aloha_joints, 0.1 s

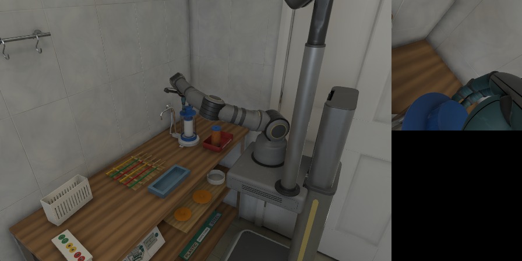R joints -39 72 -88 75 43 70 55, 563 -128 208, 0 1 -100, 6 -100 -1, 59, tips 13 2 105, 19 74 106, 3 74 106. Torso joints 570. Base. Camera -166 954 783, 47 -74 -48, -85 -52 -2
[-0.682, 1.254, -1.533, 1.306, 0.744, 1.224, 0.964, 0.73, 0.013, 0.002, 0.105, 0.019, 0.074, 0.106, 0.003, 0.074, 0.106, 0.570, 0.000, 0.000, 0.000]

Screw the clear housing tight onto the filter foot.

[-0.798, 1.033, -1.431, 1.616, 0.849, 0.799, 0.317, 0.79, 0.013, 0.001, 0.105, 0.018, 0.078, 0.106, 0.003, 0.077, 0.106, 0.571, 0.000, 0.000, 0.000]
